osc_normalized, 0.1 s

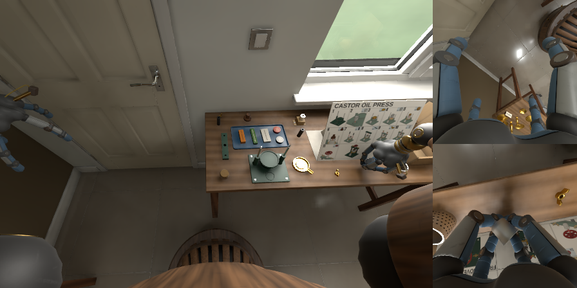R 470 -747 37, 9 7 -99, 82 56 11, 6, tips 0 -17 177, 9 -3 178, 0 9 180, -7 -4 178. L 500 607 316, 0 0 -100, 0 -100 0, 195, tips 0 110 179, 110 0 179, 0 -110 179, -110 0 179. Base. Camera 104 -5 855, 54 -3 -84, -5 -100 0

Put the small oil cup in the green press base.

[0.000, 0.005, -0.030, 0.000, 0.000, 0.000, 1.00, 0.000, 0.000, 0.000, 0.000, 0.000, 0.000, 0.000, 0.000, 0.000, 0.000, 0.000, 0.000, 0.000, 0.000, 0.000, 0.000, 0.000, 0.000, -1.00, 0.000, 0.000, 0.000, 0.000, 0.000, 0.000, 0.000, 0.000, 0.000, 0.000, 0.000, 0.000, 0.000, 0.000, 0.000]
